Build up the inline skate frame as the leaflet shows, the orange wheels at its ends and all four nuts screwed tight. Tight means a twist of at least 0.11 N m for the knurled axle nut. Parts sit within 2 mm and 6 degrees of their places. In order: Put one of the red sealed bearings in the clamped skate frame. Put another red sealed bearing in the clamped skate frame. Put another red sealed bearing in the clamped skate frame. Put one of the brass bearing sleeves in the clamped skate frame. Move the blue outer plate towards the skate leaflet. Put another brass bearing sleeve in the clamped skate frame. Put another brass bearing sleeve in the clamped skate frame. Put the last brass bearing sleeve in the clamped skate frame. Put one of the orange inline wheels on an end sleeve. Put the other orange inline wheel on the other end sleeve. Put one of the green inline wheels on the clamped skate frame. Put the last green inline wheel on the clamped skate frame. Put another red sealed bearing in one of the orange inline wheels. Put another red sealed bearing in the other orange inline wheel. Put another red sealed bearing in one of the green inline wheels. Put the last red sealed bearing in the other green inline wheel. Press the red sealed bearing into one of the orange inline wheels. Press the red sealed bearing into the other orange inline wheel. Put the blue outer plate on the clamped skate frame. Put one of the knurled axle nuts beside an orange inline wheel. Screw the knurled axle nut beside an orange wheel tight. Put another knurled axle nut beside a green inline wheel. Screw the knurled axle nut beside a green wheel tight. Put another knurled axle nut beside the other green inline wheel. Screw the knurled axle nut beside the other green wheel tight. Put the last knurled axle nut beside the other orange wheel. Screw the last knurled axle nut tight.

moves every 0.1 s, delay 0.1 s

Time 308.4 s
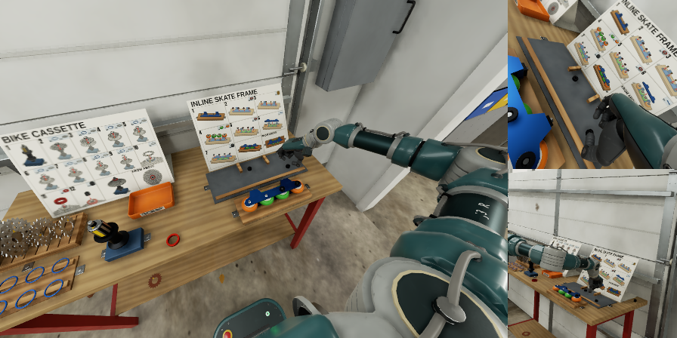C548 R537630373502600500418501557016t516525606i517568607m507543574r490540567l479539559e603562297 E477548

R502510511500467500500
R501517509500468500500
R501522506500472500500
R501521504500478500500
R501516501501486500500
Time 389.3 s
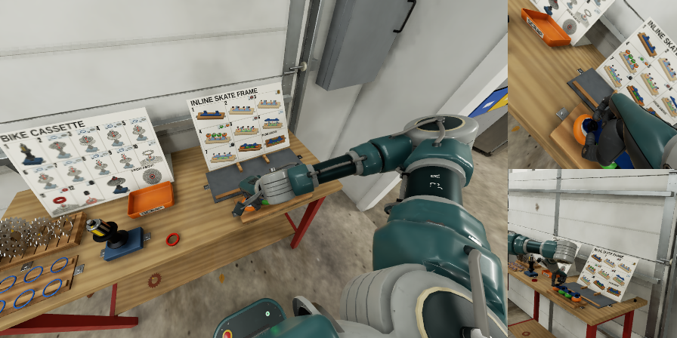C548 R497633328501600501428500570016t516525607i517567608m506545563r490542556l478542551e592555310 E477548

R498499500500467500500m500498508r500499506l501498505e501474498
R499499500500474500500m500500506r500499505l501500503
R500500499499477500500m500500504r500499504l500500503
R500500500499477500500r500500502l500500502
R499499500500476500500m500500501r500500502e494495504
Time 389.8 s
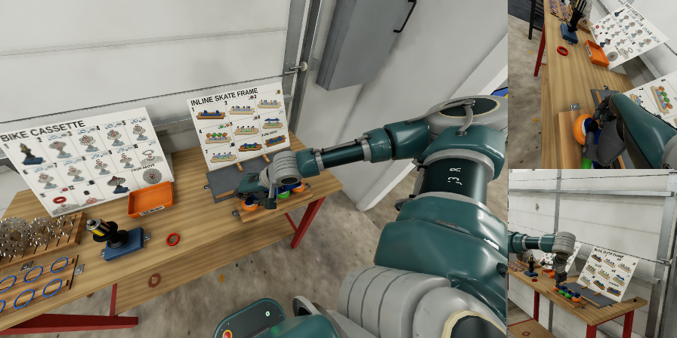C548 R497633328501600501404501527014t517526607i517567608m506544573r490540564l478540557e590545310 E477548

R498500500501475500500r500500502e501513502
R499500498500474500500m500500501l501500501e504523501
R499500498500474500500e500524503
R498499498500470500500e495525506
R498499498500459500500
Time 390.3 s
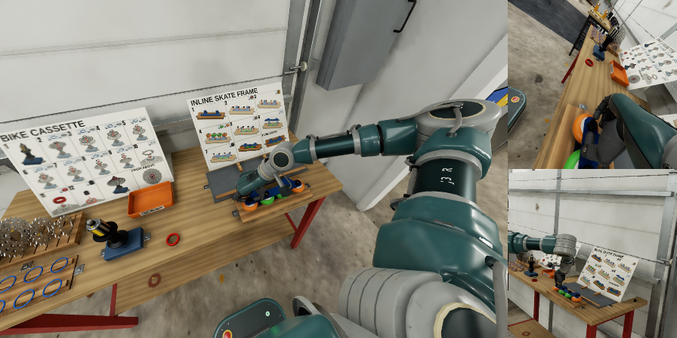C548 R496633328501600501403501477014t517526607i517567608m506543574r490540566l479540559e588552313 E477548

R499500497499449500500
R498499498499444500500
R498500498500443500500
R499500498500443499500e454503522
R500500497501443499500
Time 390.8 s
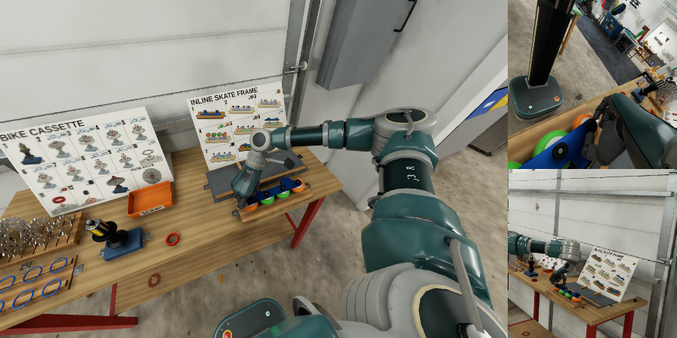C549 R496632327499600500460500408014t517526607i517567608m506543574r490540566l479540559e570557324 E477548

R500499498501443499500e454497516
R500500498501443498500e454492513
R501500499501443498500e457489510
R501500499501450499500
R501500499501471499500
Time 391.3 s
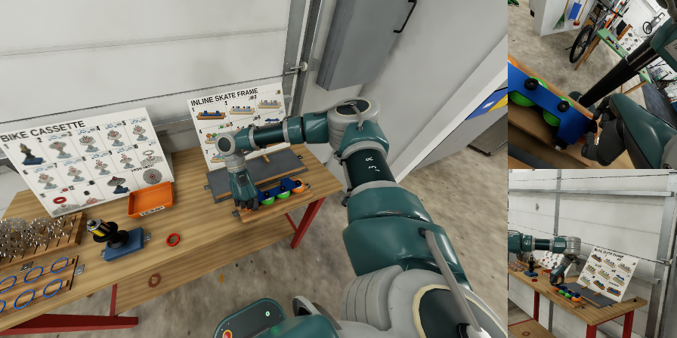C549 R496633327499600500549500413014t517526607i517567608m506543574r490540566l479540559e552556329 E477548

R501500500501490499500
hold
hold
hold
Rt500501500i500499500
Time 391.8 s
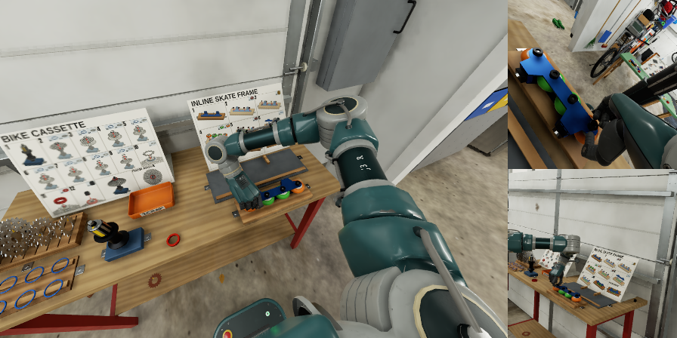C549 R497634327500600500570500428014t517526607i517567608m506543574r490540566l479540559e548555330 E477548

R499499498501502500500t500505500i500495500
hold
R500499499500502500500i500495500
R500500499500503500500t500502500i500499500
R500500499500507500500t500499499i500498499
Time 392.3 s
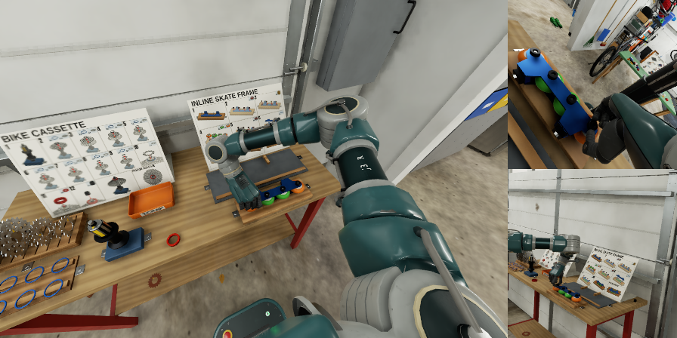C548 R497634327500600500568500426007t517531607i518563608m506543574r490540566l479540559e548555330 E477548

R499500499500524500500t501504497i501493496m500500498r500500498l500500499
R499500500500543500500t501509495i502489494m500500497r500500497l500500497
R500500500500554500500t501510495i502489494m500500497r500500497
R500499501501556500500t502511496i502488495m500500497r500500497l501500498
R500499500501556501500m500500497r500500497l501501498
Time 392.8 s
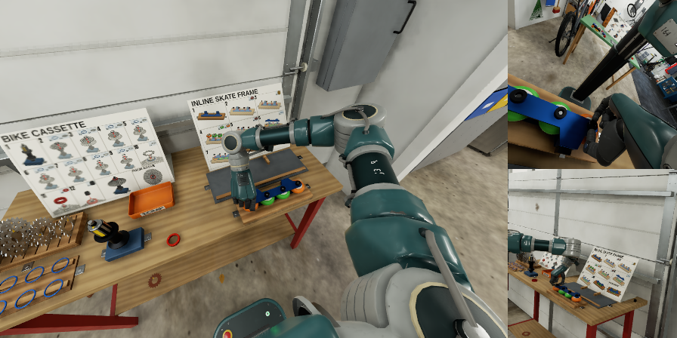C549 R496634327501600500511500401006t517531605i518562607m506543571r490540563l479540556e558558328 E477548

R500499500501556501500m500500497r500500497l500501498
R501500500500557501500t502511495m500500497r500500497l500500498
R501500500500556501500m500500497r500501497l500500498
R501500499501553501500
R501500499501551500500m500500497r500501498l500501498
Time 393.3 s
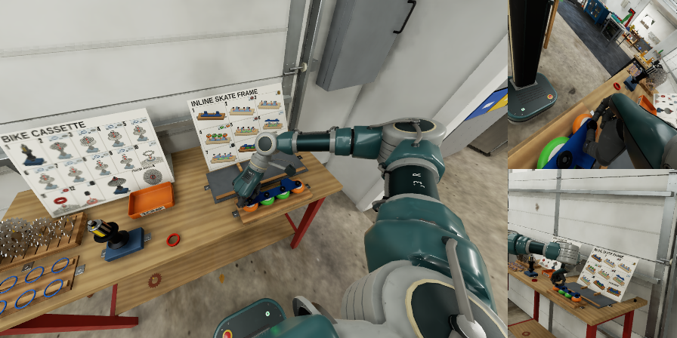C548 R496634328501600501422501438006t517532606i518561608m506543566r490541559l479540553e581561318 E477548

R501500499501545500500
R501500498501537501500
R500500498500532501500m500501499r499501499l500501499
R500500497500531501500
R500500497501531500500
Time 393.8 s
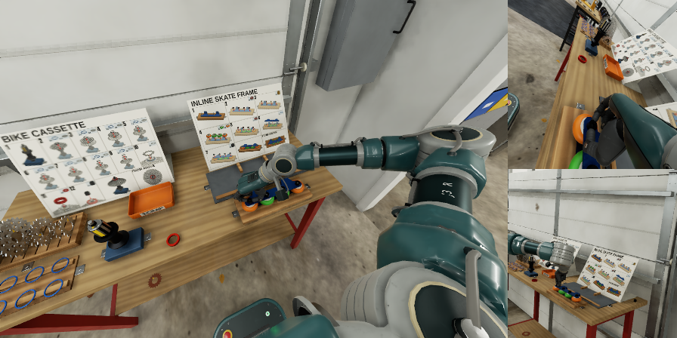C548 R497634328501600500400501505006t518532606i518561608m506544563r490542557l478542551e593559309 E477548

R500500497501531500500m500501499r500501499
R499500497500531500500
R499500497500533500500e495496506
R499500497501538500500
R499500497501542500500
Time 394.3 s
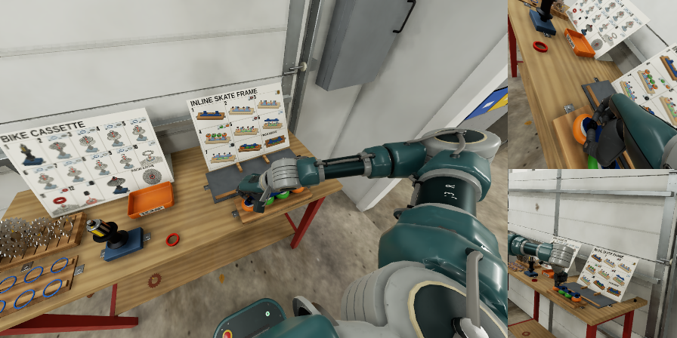C548 R497633328501600501420500559006t517532606i518561608m506545562r490543556l478542551e595559307 E477548

R499500497500548500500e473512522
R499500497500553500500
R498500498501556499500e448516533
R498500498501556499500
R498500498500556499500e446516524
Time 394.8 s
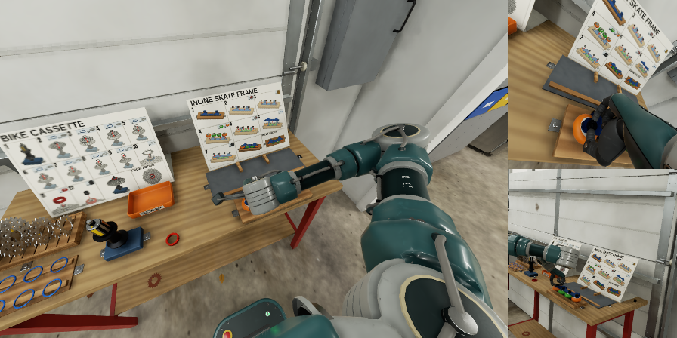C548 R497633328500600501498499600006t517532606i518561608m506545562r490543556l478542551e579565319 E477548

R498500498500554499500e449504520
R498500498501536499500e465495513
R498500499
R498500499500503499500
hold
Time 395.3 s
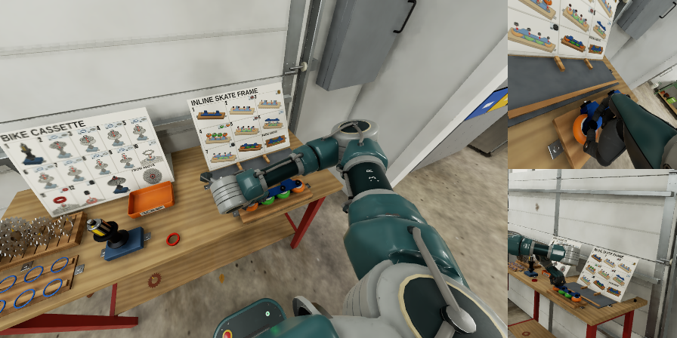C548 R498633327501600501557499582006t517532606i518561608m506545562r490543556l478542551e559568327 E477548

hold
R498500500500498500500t502509496i502490495
R498500500500494500500t501503498i501496498e503488501
R498500500500475499500t500499500i500501500e513479498
R499500501499456499500i500501500
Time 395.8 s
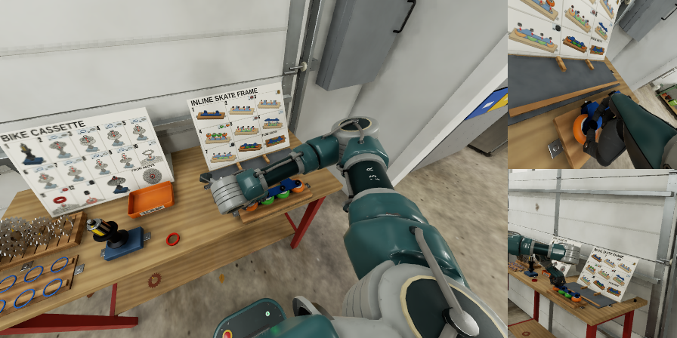C548 R497633328501600501552499585007t517532606i518562608m506545562r490543556l478542551e559566328 E477548

R500499500499445499500t500498500i500502500
R501499500500443499500t500497501i500502500
R500499499501442499500t499495501i499504500
R499499499500443500500t499496500
R499499499500448500500
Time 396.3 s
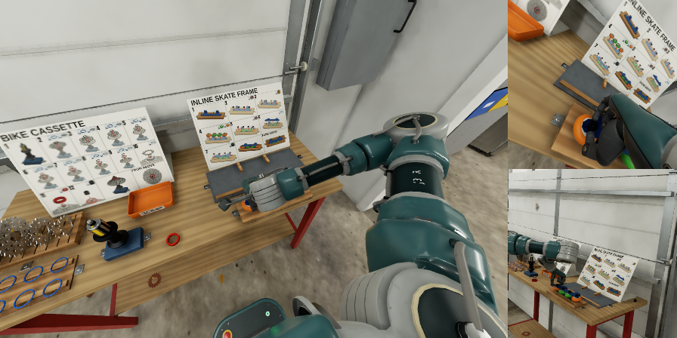C548 R497633328502600501458500591014t517527607i517566608m506545562r490543556l478542551e581558318 E477548

R499500499500453500500t500501499m500499504r500499502l500498502e524484479
R499500499500458501500m500499506r500498506l500499503
R498499500500466501500m500500506l500499502
R499499499500473501500i500500499m500500505l500500502
R499499498500475500500r500500502e491481504
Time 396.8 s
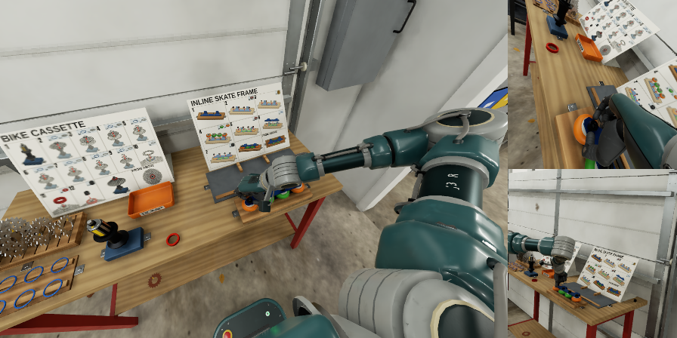C548 R497634328501600501406500534014t517527606i517567608m506544569r490540561l478541554e592550309 E477548

R499499499500475500500m500499503r500500502l501498503e491484505
R499499501500475500500t501500500m500499503r500500502l501498503e494498504
R499500499500474500500m500500503r500500502l501499503e498512503
R499500498500473500500r500500502e499522503
R498499497500473500500r500500502l500500502e498523504
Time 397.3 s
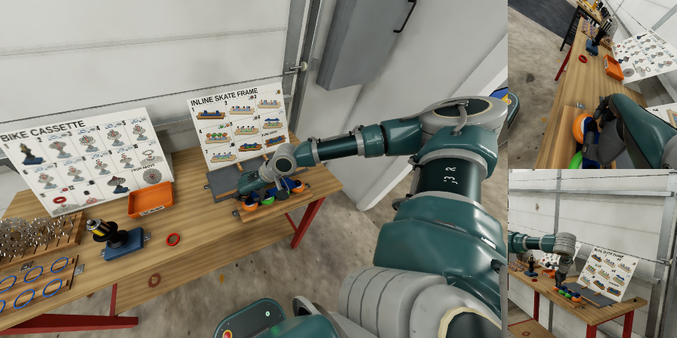C548 R496633328500600502400501494013t517527606i517568607m506543574r490540564l479539557e590547311 E477548

R498500498499465500500e492527509
R498500498500454499500
R499500498500446500500
R498499498500443500500
R499500497500443499500e455504524
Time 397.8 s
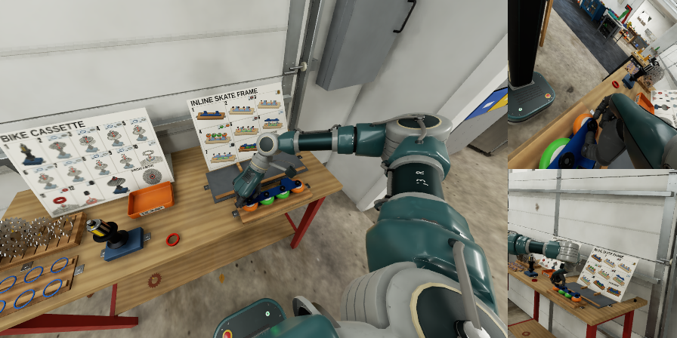C549 R496633328499600501441501420014t517527606i517568607m506544574r490540566l478539559e578559320 E477548

R499500497500443499500
R500499498500443499500e452496519
R500499498501443499500
R500499499501443498500e457490512
R501500499501443498500e459490509
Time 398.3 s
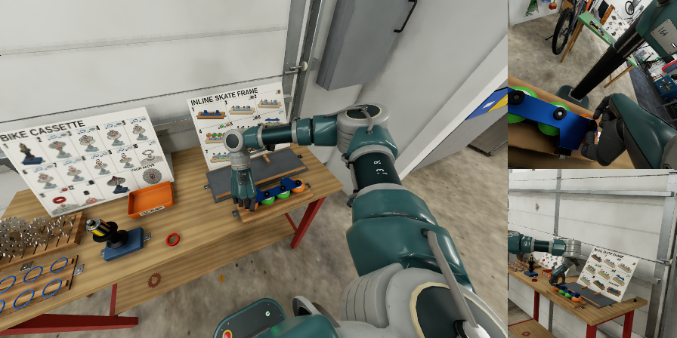C549 R496633327499600500528500404014t517527606i517568607m506544574r490540566l478539559e559558327 E477548

R500500500501457498500
R501500499501479499500
hold
hold
hold
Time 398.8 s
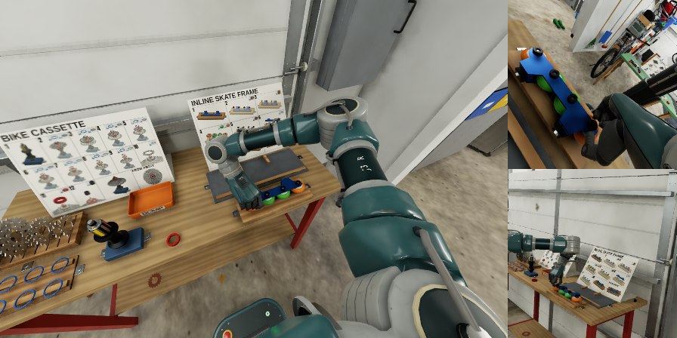C549 R497633327500600500570500429014t517527606i517568607m506544574r490540566l478539559e548556330 E477548

hold
hold
R499500500
hold
R499499499
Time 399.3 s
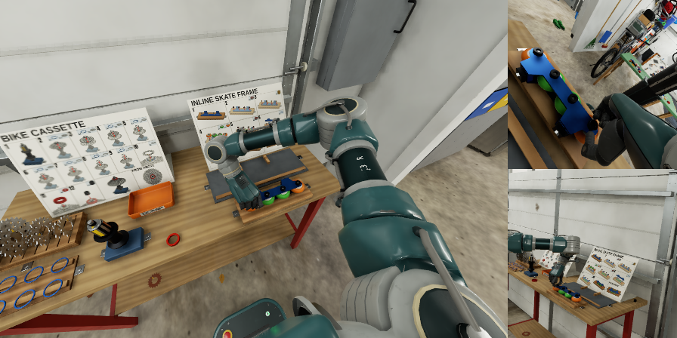C549 R496634327500600500570500429014t517527606i517568607m506544574r490540566l478539559e548556330 E477548

R499499498
hold
Rt500503500i500497500
R500500499500501500500t500505500i500495500
R500500499500502500500i501495500
R500500499501503500500i501495500
